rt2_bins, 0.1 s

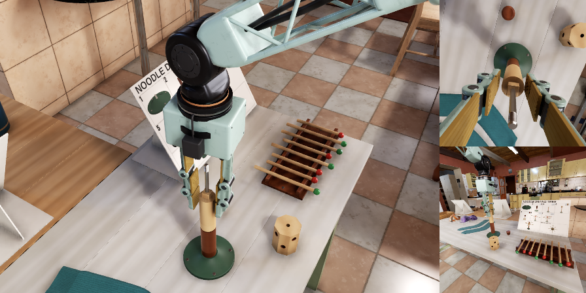R 960 -65 203, 0 1 -100, -99 -15 0, 45. Camera 653 400 856, 38 -63 -67, -86 -51 0

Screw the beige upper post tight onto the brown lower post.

0 128 128 128 127 128 159 190
